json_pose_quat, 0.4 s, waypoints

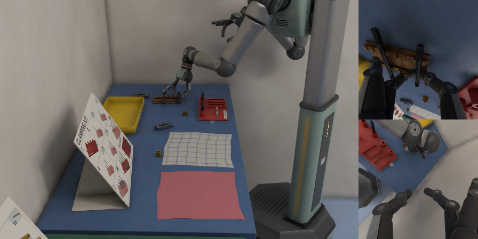R 429 6 1157, 50 33 -80, 86 -6 51, 24, tips 0 -22 145, 23 103 129, 0 20 147, -23 100 131. L 549 264 871, 0 42 -91, -76 -59 -27, 4, tips 0 11 144, 23 -84 143, 0 -11 146, -23 -87 142. Base. Camera -770 1794 1699, 59 -68 -43, -76 -65 -2
{"right": {"position": [0.429, 0.006, 1.157], "rotation": [0.067, 0.659, 0.683, 0.306], "gripper": 0.024, "thumb": [0.000, -0.022, 0.145], "index": [0.023, 0.103, 0.129], "middle": [0.000, 0.020, 0.147], "ring": [-0.023, 0.100, 0.131]}, "left": {"position": [0.549, 0.264, 0.871], "rotation": [0.195, -0.886, 0.410, 0.093], "gripper": 0.004, "thumb": [0.000, 0.011, 0.144], "index": [0.023, -0.084, 0.143], "middle": [0.000, -0.011, 0.146], "ring": [-0.023, -0.087, 0.142]}, "base": [0.000, 0.000, 0.000]}

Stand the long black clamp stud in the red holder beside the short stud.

{"right": {"gripper": 0.025, "middle": [0.000, 0.019, 0.147], "ring": [-0.023, 0.104, 0.128]}, "left": {"position": [0.558, 0.247, 0.905], "rotation": [0.189, -0.907, 0.377, -0.003], "gripper": 0.000, "thumb": [0.000, -0.008, 0.134], "index": [0.023, -0.089, 0.140], "middle": [0.000, 0.019, 0.129], "ring": [-0.023, -0.089, 0.140]}}
